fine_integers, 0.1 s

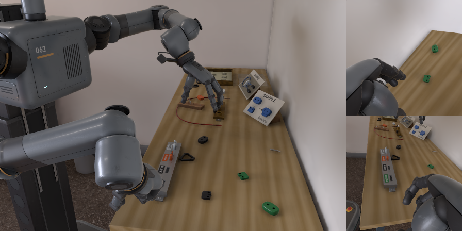R 544 -234 149, -42 5 -91, 23 97 -6, 25, tips 17 18 108, 27 75 109, 6 44 75, -13 40 67. L 520 201 218, 0 0 -100, -100 0 0, 96, tips 17 13 122, 29 -106 123, 6 -107 125, -18 -107 121. Base. Camera 894 -676 592, -44 80 -40, 88 47 -2
54401,-23442,14903,-3295,-26855,88,2542,1722,1761,10784,2658,7538,10902,560,4367,7472,-1311,4023,6658,51958,20100,21808,22210,-22202,3,9600,1685,1264,12196,2906,-10597,12349,560,-10690,12459,-1799,-10703,12099,0,0,0

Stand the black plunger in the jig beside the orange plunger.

54380,-23478,14905,-3302,-26864,74,2570,1678,1738,10731,2631,7551,10902,560,4368,7483,-1328,4006,6616,51948,20036,21859,22220,-22209,-8,9600,1684,1264,12196,2906,-10597,12349,560,-10690,12459,-1799,-10703,12099,0,0,978
